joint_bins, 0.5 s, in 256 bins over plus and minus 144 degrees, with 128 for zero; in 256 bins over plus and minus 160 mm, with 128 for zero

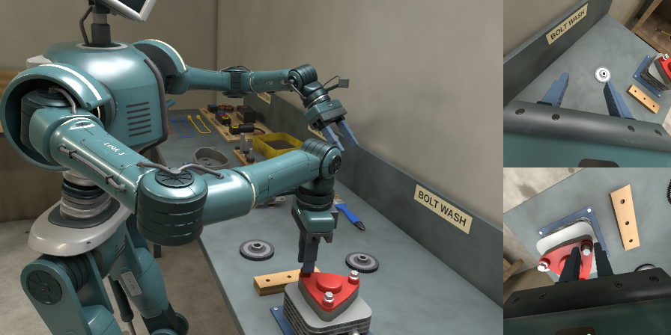R joints 80 34 -84 92 -98 90 -142, 490 -147 129, -1 0 -100, -33 94 1, 24. L joints 67 60 -60 110 -110 60 17, 556 216 249, 61 -36 -71, -51 -86 -1, 60. Torso joints 460. Base. Camera 494 -891 606, -14 92 -37, 98 17 5

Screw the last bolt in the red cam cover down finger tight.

128 128 128 128 128 128 134 0 128 128 128 128 128 128 128 139 128 128 128 128
